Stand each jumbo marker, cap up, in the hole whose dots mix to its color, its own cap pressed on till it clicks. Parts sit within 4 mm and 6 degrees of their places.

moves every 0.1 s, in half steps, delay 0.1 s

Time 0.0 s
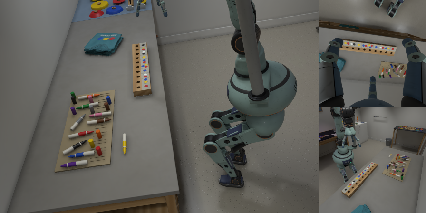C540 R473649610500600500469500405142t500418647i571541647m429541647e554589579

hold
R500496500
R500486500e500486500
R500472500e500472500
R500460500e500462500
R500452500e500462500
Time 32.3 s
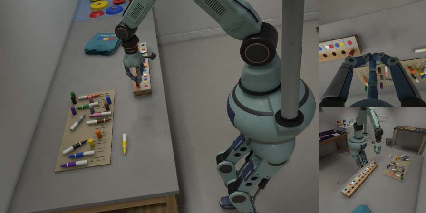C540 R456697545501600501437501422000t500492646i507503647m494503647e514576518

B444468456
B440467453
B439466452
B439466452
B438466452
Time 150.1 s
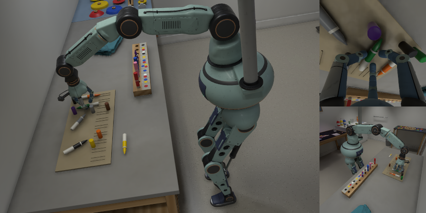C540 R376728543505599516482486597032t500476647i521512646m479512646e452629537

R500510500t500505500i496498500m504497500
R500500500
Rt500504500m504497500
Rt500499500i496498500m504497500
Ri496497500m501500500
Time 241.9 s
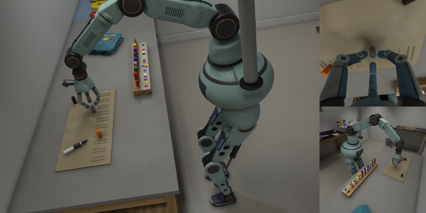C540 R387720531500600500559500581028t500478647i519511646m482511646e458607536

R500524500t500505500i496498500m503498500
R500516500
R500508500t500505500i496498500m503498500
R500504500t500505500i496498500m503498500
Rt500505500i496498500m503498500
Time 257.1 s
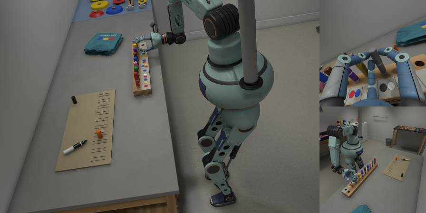C540 R438709644400503491497582558021t500483645i526508648m488502642e502624625

R512474501502500497500
R518450496504500491500
R521426488506500482500t500498500i497500499m497503501
R509414457509500474500t500497501i495501499m495505502
R491420421511498471500t500496501i495502499m495506503
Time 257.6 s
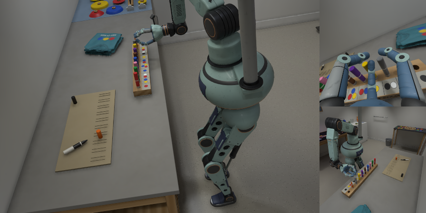C540 R442694640402516492508579561023t500482645i524509647m486505643e505602618

R473438394512496469500t500497502i496502500m496505503
R464462380511496468500m497504502
R459480373510494470500t500499501
R457492372510494470500i499500500
R457500372510494470500m499501501
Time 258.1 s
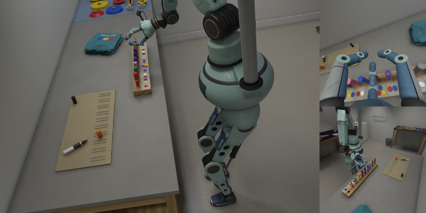C540 R432686608410543492526567569027t500479647i520511647m482510646e499576589

R459504373510494470500
R459508376510492470500
R458512375510492470500
R458516375508494471500
R460518375508494471500
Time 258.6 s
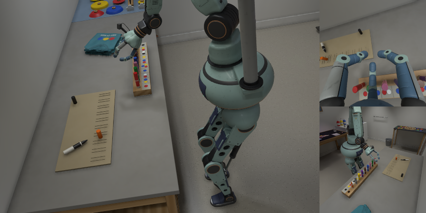C540 R421689575426567492539552576028t500478647i519511647m481511647e494566562

R460520375508492471500
R462520376510492473500
R462524373510494473500
R463526374508494471500
R464528377507494470500
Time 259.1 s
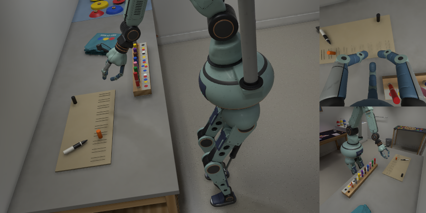C540 R410695540446584495546534582028t500478647i519511647m481511647e489568543

R466530376507494470500
R469534376507492470500
R472536373507492470500
R474540372505492469500
R478542375502492470500
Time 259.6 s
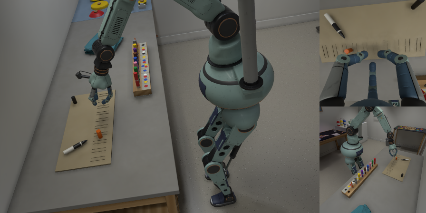C540 R402705506473596498548515587028t500478647i519511647m481511647e476582525

R487544392502492470500
R498548412504492468500
R503546445502494474500
R503538480501496481500
R501524498501498488500
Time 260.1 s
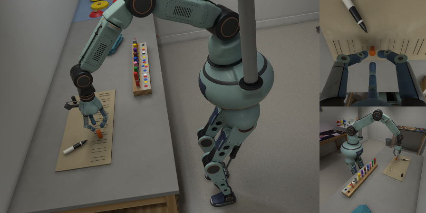C540 R402717487498600500545501590028t500478647i519511647m481511647e466601513

hold
hold
hold
hold
R499510502
R499522502
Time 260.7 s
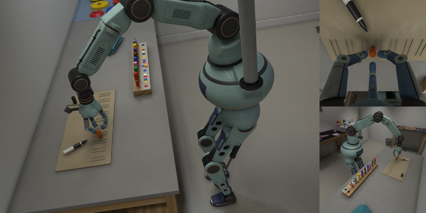C540 R402718487500600500544500590028t500478647i519511647m481511647e465603513

R498526499
R498524499t500505500i495498500m505497500
R500516500
R500510500t500505500i495497500m505497500
Rt500505500i495497500m505497500
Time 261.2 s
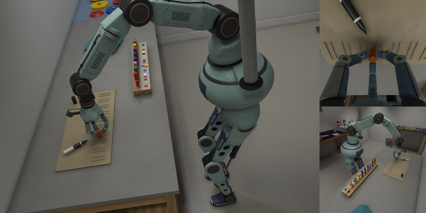C540 R402724487500600500544500590019t500483647i516509647m484509647e464606512

Rt500505500i495497500m505497500
Rt500505498i494496497m507496497
Rt500514492i482489488m519489488
Rt500523485i471483477m529483476
Rt500525483i469482474m531482473
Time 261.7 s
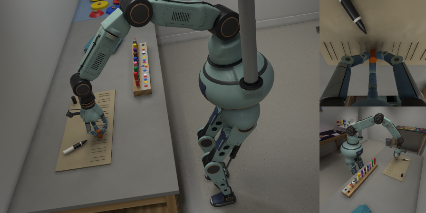C540 R402724487500600500544500590013t500485647i513507647m487507647e464607512

R499496502t500524484i469483475m531483474
R498482503t500524485m531483475
R495466511t500523486
R491454533
R486450559497500500500
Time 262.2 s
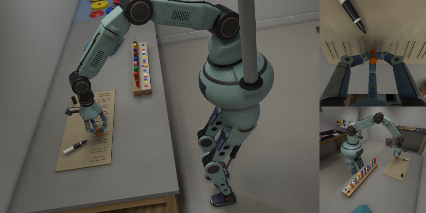C540 R401719489500600500544500590012t500486645i513507646m487507646e465602515

R490450592498500499500
R496454618
R503460628
R507466626
R510472626501500498500
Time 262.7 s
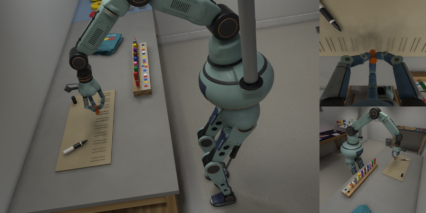C540 R400707517500600499544501590012t500486645i513507646m487507646e468590531

R513474631
R515474632501498498500
R517476629
R520480629501500498500
R521480631
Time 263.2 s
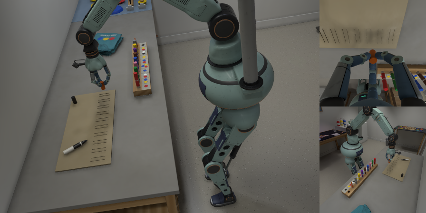C540 R404700552501600499544501590012t500486645i513507646m487507646e473583549

R522480630
R525480629
R526482628503500500500
R527486626
R529486630
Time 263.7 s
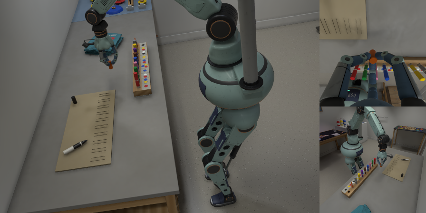C540 R411695587501600499544500590012t500486645i513507646m487507646e477582564

R530486628
R531486627
R533486628
R537490626
R540490628502498501500m531484475
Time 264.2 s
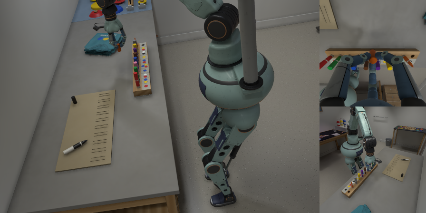C540 R420691622501600499544500590012t500486645i513507646m487507646e481585581

R542494625
R546496620
R546502603502500501500
R543510581
R529520548
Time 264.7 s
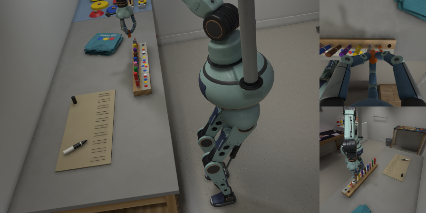C540 R433690653500600500543500590012t500487645i513507646m487507646e486592596

R514526518500498500500
R505518504
hold
hold
hold
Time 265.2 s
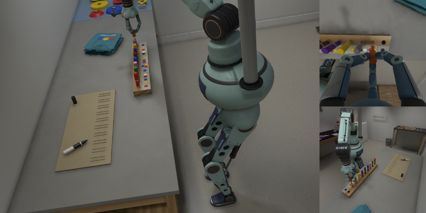C540 R436694657500600500542500591012t500487645i513507646m487507646e487594598

hold
R498512499504500498500
R498524496507500498500t500522487i468484475m532484475
R498528496
R500526500503500500500
R500526500
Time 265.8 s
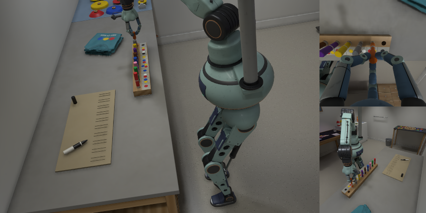C540 R436699657501600503542497591012t500487645i513508646m487507646e485595598

R500522500
R500518500
R500514500
R500512500
R500510500
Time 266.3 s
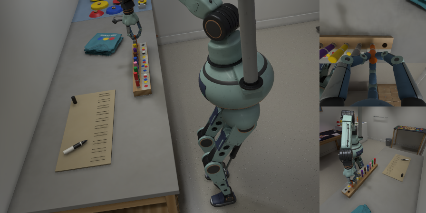C540 R436704657501600503542497591012t500487645i513508646m487507646e484598599

R500512500
R500514500
hold
R501512498
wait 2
R500506500t500511494i482491489m518491489
R500500500t500501500i499500500m501500500
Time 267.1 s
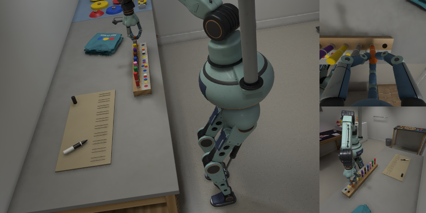C540 R435705657501600504542496591012t500487645i513508646m487507646e484598599

R500500500t500498500i502501500m499501500
R501500498t500496500i503502500m497502500
R501498498t500490500i508504500m492505500
R498492499t500489500i509504499m491505499
R492476494500496500500t500493501i506503500m494504500
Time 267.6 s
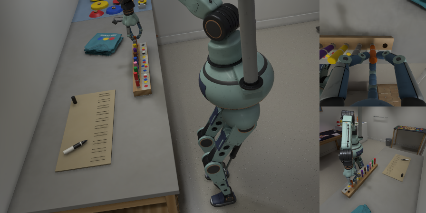C540 R436704657501600503542497591026t500479646i518511647m482511647e484597598

R483462480500490500500m498501500
R463460446502476501500
R444468410502460501500
R440480389500448500500
R443492384500444500500
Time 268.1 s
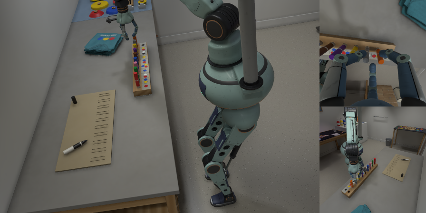C540 R426695643500600504521496598035t500474647i522513646m478513647e482590587

R446500384500442500500
R450502385500442500500
R453506381497440500500
R452508379497440500500
R455510378499440502500
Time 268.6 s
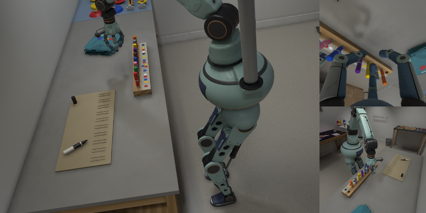C540 R412696611498600504466496594035t500474647i523513646m478513647e476586572

R457510379499442502500
R457512379499442502500
R458514381500442500500
R458514378500440503500
R461514377500440503500
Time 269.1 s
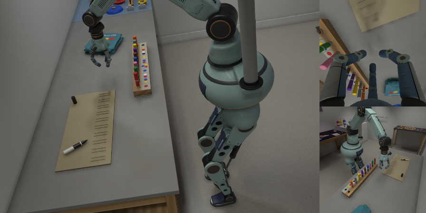C540 R399699578496600503422495562035t500474647i523513647m478513647e471587557

R462516378500442503500
R463516381499442502500
R464518380499442502500
R465518378500442503500
R466520376500442503500
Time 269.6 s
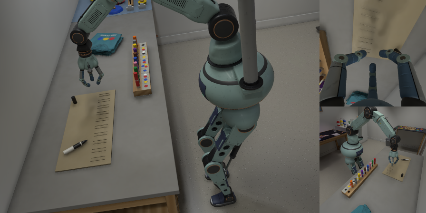C540 R389703545493600500401493511035t500474647i523513647m478513647e465594542

R468520378499442504500
R469522376499440504500
R470522374501440506500
R472524376501442506500
R477524379501444506500
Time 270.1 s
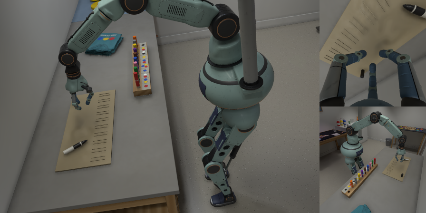C540 R380709511491600497410490457035t500474647i523513647m478513647e460606526

R480528379501442506500
R485532378501440506500
R495536395500442503500
R503538418500446503500
R505540452500458503500
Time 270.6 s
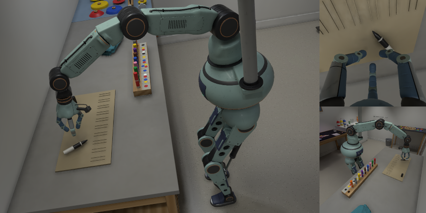C540 R376718481490599493446489417035t500474647i523513647m478513647e458624511

R503536482500470503500
R501520498502484501500
hold
hold
hold
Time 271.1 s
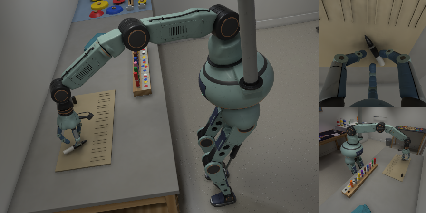C540 R377723477491599493463490408035t500474647i523513647m478513647e458628510

hold
R502512501499506502500
R503522502499510502500
R502524501500508500500
R500518500
R500512500
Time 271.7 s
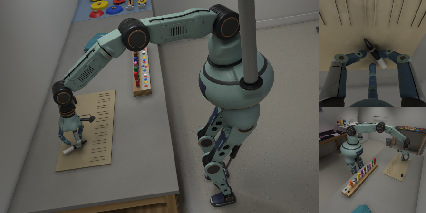C540 R377727477490599493458489410035t500474647i523513647m478513647e458630510

Rt500506500i495497500m505497500
R500502500t500502499i498499499m502499499
R500502500t500505498i494496497m507496497
R500504500t500505500i496498500m504498500
Rt500503501i498499501m502499501
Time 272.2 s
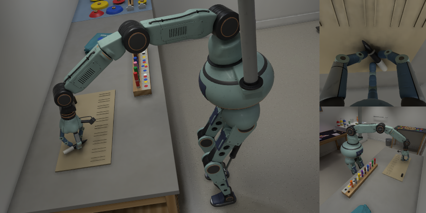C540 R377729477490599493458489410026t500479646i518511645m483510645e458631510

R500502500t500497501i503502502m501499502
Rm503498500
Ri502501500m504498500
Rm505498500
Rm504498500
